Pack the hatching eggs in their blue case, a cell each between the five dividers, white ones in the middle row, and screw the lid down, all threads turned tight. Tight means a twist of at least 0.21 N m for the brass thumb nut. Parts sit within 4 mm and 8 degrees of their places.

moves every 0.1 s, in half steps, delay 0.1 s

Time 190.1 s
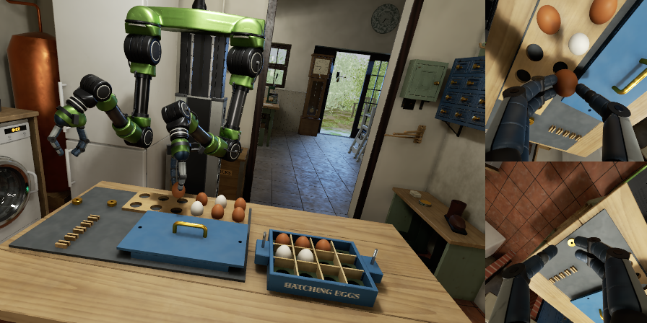C519 R362579466491599489564514576025t500478645i512520646m488520646e391583550 L461589453503600493544493411027t500522645i512479647m488478647e491581533

L603440420500464498500
L620466407500458498500
L627480400500454500500
L632490397500452500500
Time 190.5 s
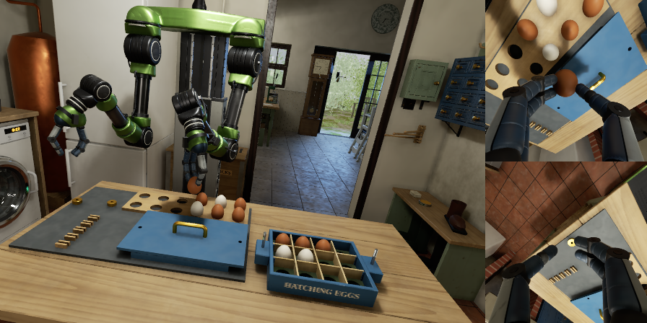C519 R362580466491599489564514576025t500478645i512520646m488520646e391583550 L476582440504600495560493420027t500522645i512479647m488478647e490579523

L634496396500450500500
L636498396498452498500
L634498396498452498500
L634500396498452498500
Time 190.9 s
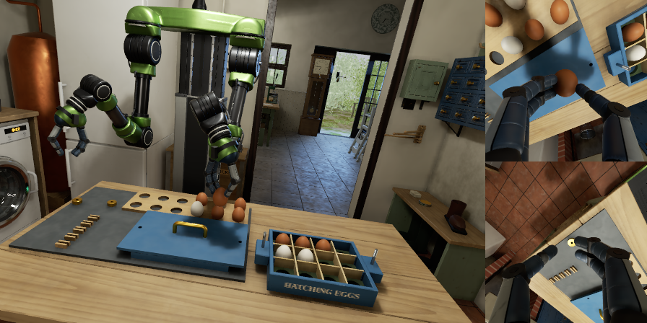C519 R362579466491599489564514576025t500478645i512520646m488520646e391583550 L498581423505600497580494440027t500522645i512479647m488478647e494574509

L632500395498452500500
L627504400498454500500
L622508405498456498500
L613518412498460498500
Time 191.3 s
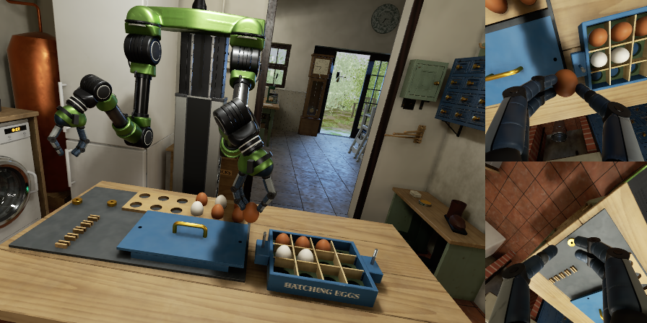C519 R362579466491599489564514576025t500478645i512520646m488520646e391583550 L519581406506600499593494463027t500522645i512479647m488478647e500565493

L603528420498462498500
L587542431498468500500
L569554446496474499500
L543562466496484499500
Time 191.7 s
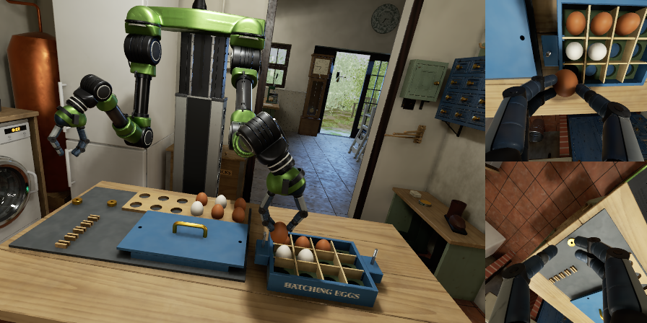C519 R362579466491599489564514576025t500478645i512520646m488520646e391583550 L536587392506600500598494484027t500522645i512478647m488478647e507553480

L524562482
L507544495498496498500
L500524500
hold
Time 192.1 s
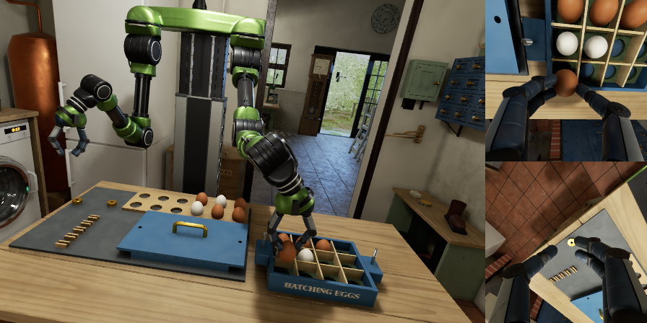C519 R362579466491599489564514576025t500478645i512520646m488520646e391583550 L541596389507600500599493489027t500522645i512478647m488478647e510549477

hold
hold
L500498502
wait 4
L497496504
hold
hold
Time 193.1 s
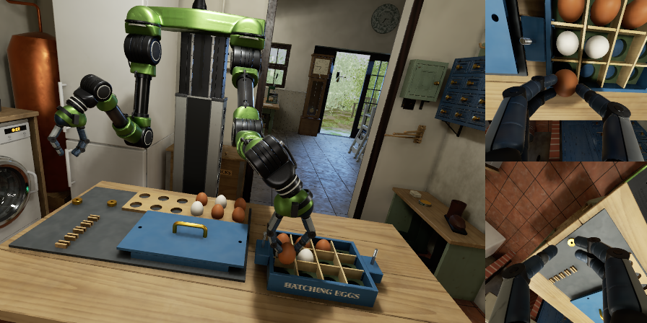C519 R362579466491599490564514576025t500478645i512520646m488520646e391583550 L540597389507600500599493489027t500522645i512478647m488478647e510549477

hold
L500516502
L502534500
L502548500500500502500
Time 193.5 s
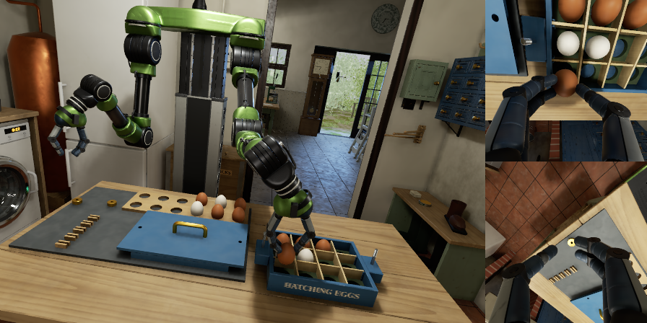C519 R362579466491599489564514576025t500478645i512520646m488520646e391583550 L540599389507600500599493489027t500522645i512478647m488478647e510549477

L502550500
L502546502
L501538504
L499524504
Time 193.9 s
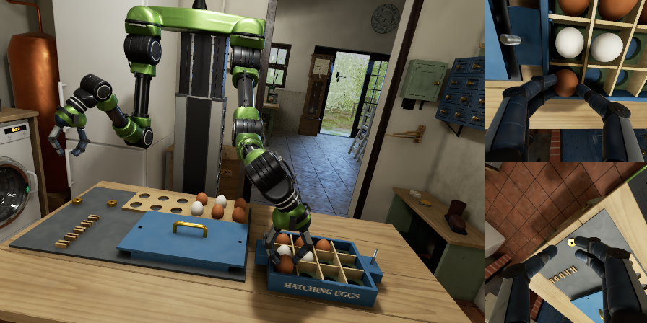C519 R362579466491599490564514576025t500478645i512520646m488520646e391583550 L541607389506600500599494489027t500522645i512479647m488478647e510549477

hold
hold
hold
L500502502t500494498i500506498m500505498
Lt500498500i500502500m500502500
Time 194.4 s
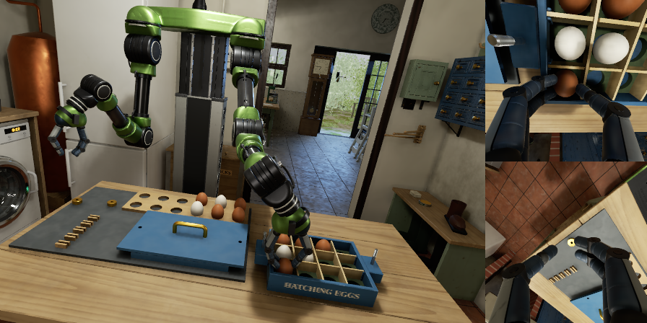C519 R362579466491599489564514576025t500478645i512520646m488520646e391583550 L541608389506600499599494489027t500523645i512479647m488479646e510549477

L500502502t500501500i500499500m500499500
L500498502t500502500i500497500m500497500
L497478504i500496500m500496500
L497452506
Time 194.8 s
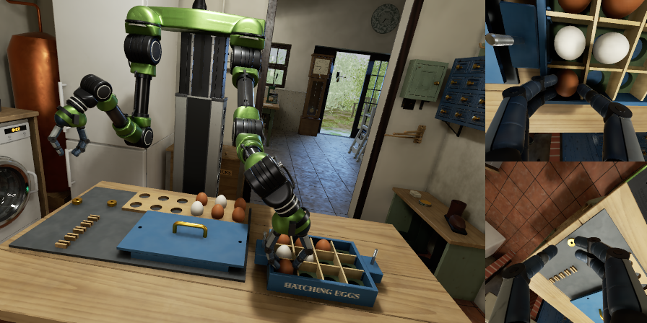C519 R362579466491599490564514576025t500478645i512520646m488520646e391583550 L541608389506600500599494489031t500525645i512478647m488477646e510549477

L489420516498504500500i500497500
L477402532500508500500
L456408561500516500500
L436428589500524498500t500501500
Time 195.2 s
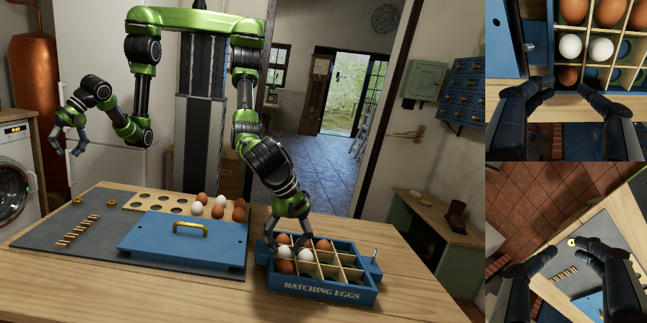C519 R362579466491599490564514576025t500478645i512520646m488520646e391583550 L537594393506600498599494486033t500525645i512475647m488475646e509554481

L417456612500530498500
L406476627502532500500
L401490634502534500500
L400496636502536500500
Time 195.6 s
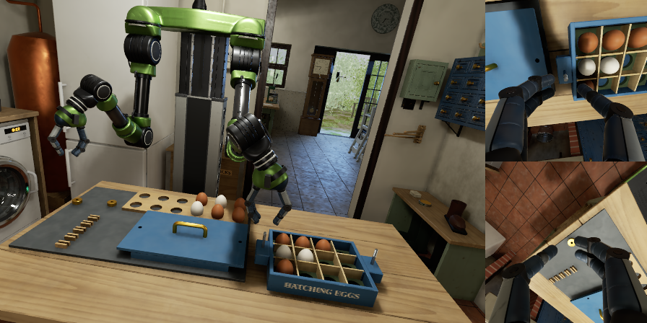C519 R362579466491599490564514576025t500478645i512520646m488520646e391583550 L523589411506600497595493469034t500526645i512475647m488475646e502568498

L400498638502536500500
L400500638502536500500
L400500638502536500500
L400500636502536500500
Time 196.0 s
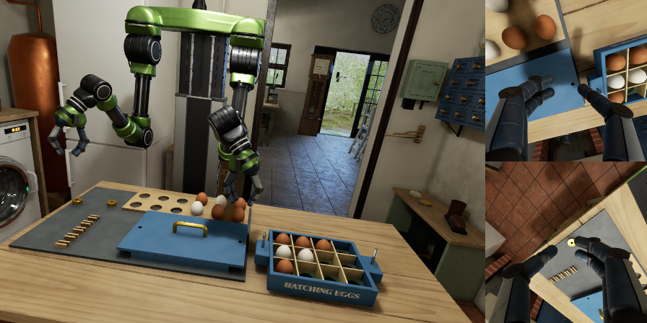C519 R362579466491599490564514576025t500478645i512520646m488520646e391583550 L507588434506600495586492450034t500526645i512475647m488475646e498578519

L400500636502536500500
L400500636502536500500
L403504632502534500500
L409510625502534500500
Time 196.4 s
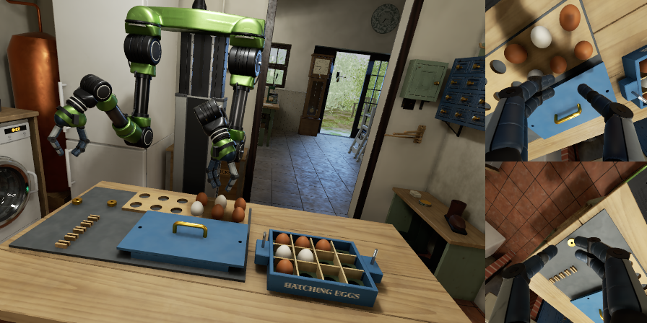C519 R362579466491599490564514576025t500478645i512520646m488520646e391583550 L490588455506600494574492434034t500526645i512475647m488475646e498582538

L420524611502530502500
L433538593502524502500
L455550563502516502500
L475556536
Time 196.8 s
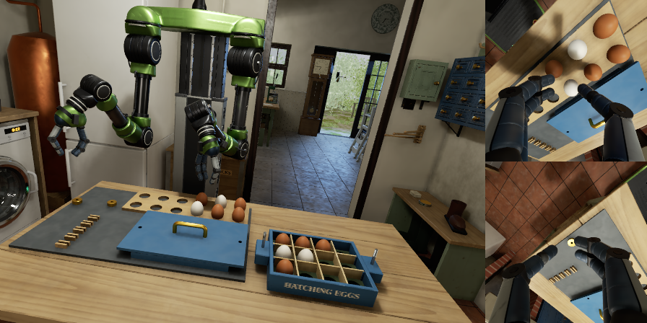C519 R362579467491599490564514576025t500478645i512520646m488520646e391583550 L479592470505600494565492424034t500526645i512475647m488475646e502583549

L489542516
L495524507502502500500
hold
hold
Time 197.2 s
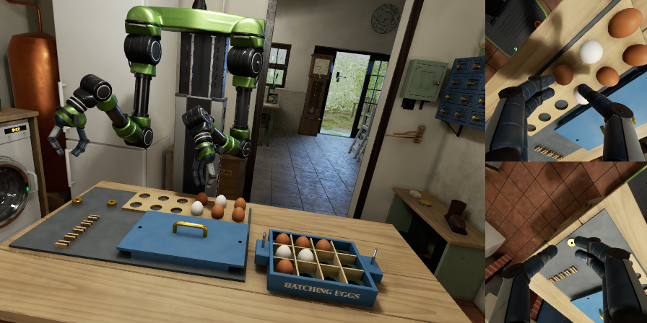C519 R362579466491599490564514576025t500478645i512520646m488520646e391583550 L477599473504600495563493422034t500526645i512475647m488475646e506583554

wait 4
L502500500
hold
hold
hold
L500514500t500504500i500496500m500496500
L498530500
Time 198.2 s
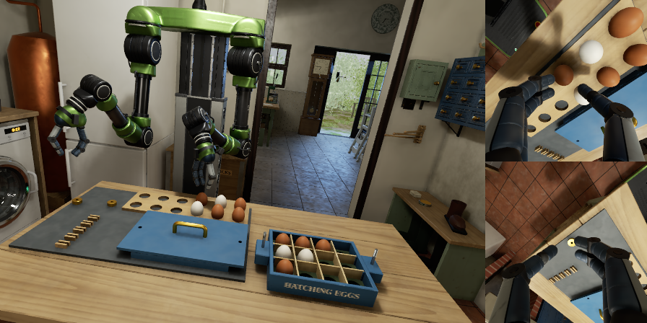C519 R362579466491599490564514576025t500478645i512520646m488520646e391583550 L477599473504600495563493422035t500526645i512475647m488475646e506583554

L498542500i500497500
L498542500
L498540500
L500534502498500502500
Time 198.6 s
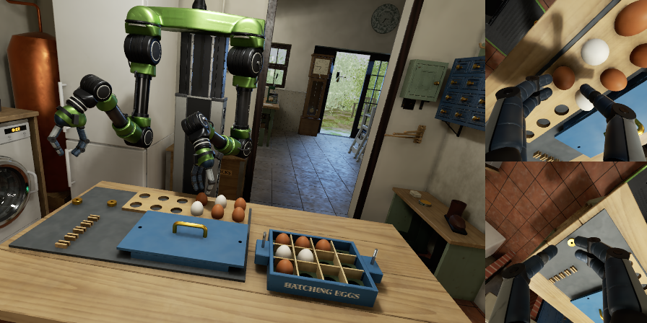C519 R362579466491599490564514576025t500478645i512520646m488520646e391583550 L477606473504600495563493422042t500530645i512471647m488471646e507583556

L500522502
hold
hold
hold
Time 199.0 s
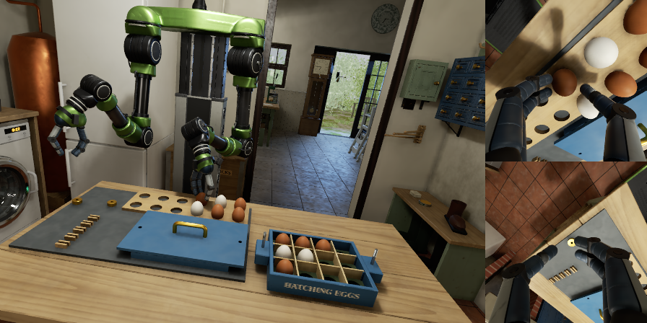C519 R362579466491599489564514576025t500478645i512520646m488520646e391583550 L476609472504600494563493422042t500530645i512471647m488471646e508583558

hold
L502500502t500495500i500505500m500505500
L502502502
Lt500495500i500505500
Lt500495500i500505500m500505500
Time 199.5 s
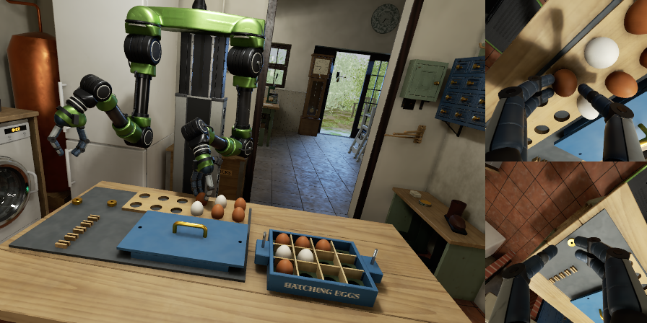C519 R362579466491599489564514576025t500478645i512520646m488520646e391583550 L477610473504600494563493422033t500526645i512476647m488475646e508583558

Lt500495500i500505500m500505500
Lt500495500i500505500
Lt500499500i500501500m500501500
Lt500496499i500503499m500503499
Lt500492497i500506498m500505498
L500496500t500491497i500507498m500507498
L500476500i500507498
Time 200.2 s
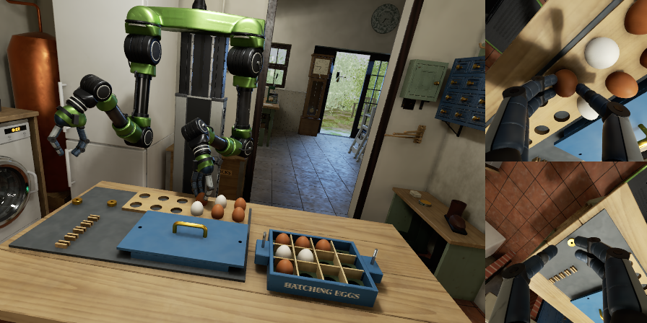C519 R362579466491599490564514576025t500478645i512520646m488520646e391583550 L477610473504600494563493422027t500522645i512479647m488478646e508583558

L504448501t500491497i500508497m500507498
L518418493500496500500
L538402483500492500500i500508498
L570408465500486500500
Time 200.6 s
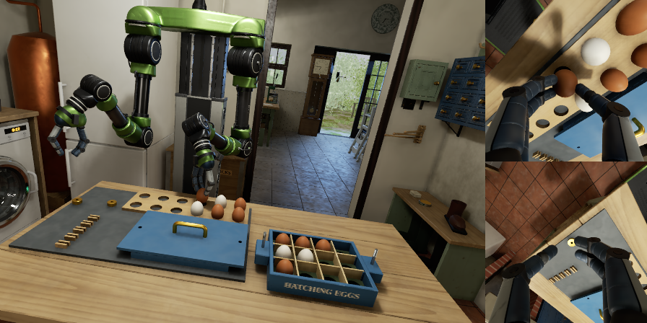C519 R362579466491599489564514576025t500478645i512520646m488520646e391583550 L477603472504600494563493423026t500522645i512479647m488478646e507583556

L599428450500480500500
L624452436500476498500
L638472431500472498500
L647486426500470498500
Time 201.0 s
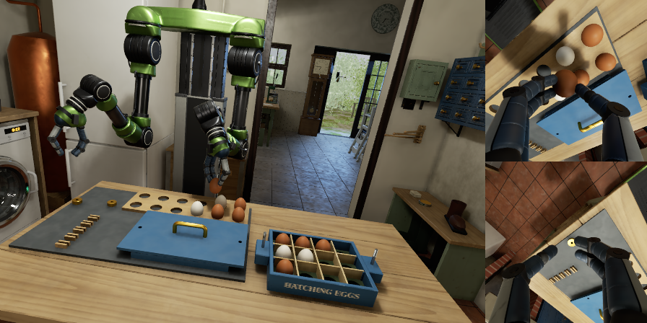C519 R362580466491599489564514576025t500478645i512520646m488520646e391583550 L494590463504600495572494431026t500521645i512479647m488478646e501583545

L651494425500470498500
L651498423498470498500
L653498424498470498500
L651500423498470498500
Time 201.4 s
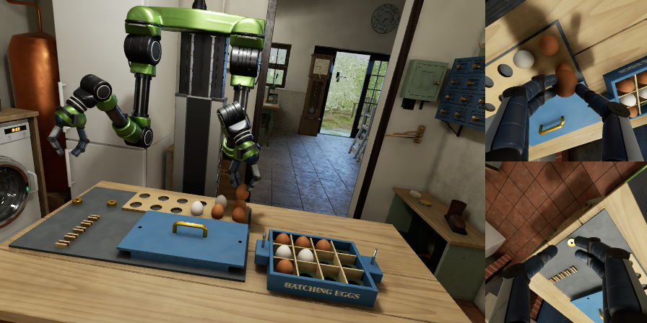C519 R362579466491599489564514576025t500478645i512520646m488520646e391583550 L518589450505600496582494444026t500521645i512479647m488478646e503582532

L653500424498468498500
L653500424498468498500
L651498423498470498500
L651498423498470500500
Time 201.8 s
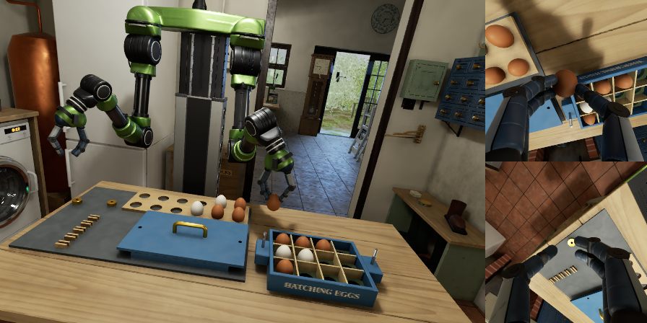C519 R362579466491599489564514576025t500478645i512520646m488520646e391583550 L543589438506600497591494459026t500521645i512479647m488478646e510577517

L651498423498470500500
L651500423498470498500
L649500423500470498500
L638508429500472498500
